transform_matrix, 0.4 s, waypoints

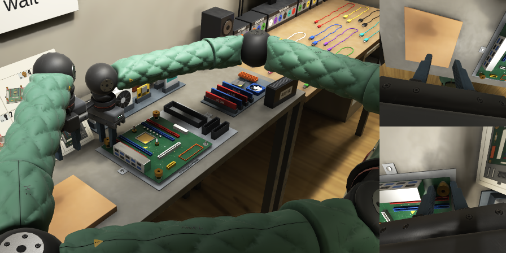R 850 127 40, 0 0 -100, 100 8 0, 31. L 758 337 175, 0 0 -100, -6 -100 1, 42. Camera 50 830 823, 48 -67 -57, -80 -60 3
right matrix: -0.077 0.997 -0.004 0.850 0.997 0.077 0.000 0.127 0.000 -0.004 -1.000 0.040; gripper: 0.031
left matrix: 0.998 -0.062 -0.003 0.758 -0.062 -0.998 -0.005 0.337 -0.003 0.005 -1.000 0.175; gripper: 0.042

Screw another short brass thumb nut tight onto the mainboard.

right matrix: -0.812 0.583 0.000 0.850 0.583 0.812 0.002 0.127 0.001 0.002 -1.000 0.041
left matrix: 0.998 -0.062 -0.003 0.758 -0.062 -0.998 -0.003 0.336 -0.003 0.003 -1.000 0.175
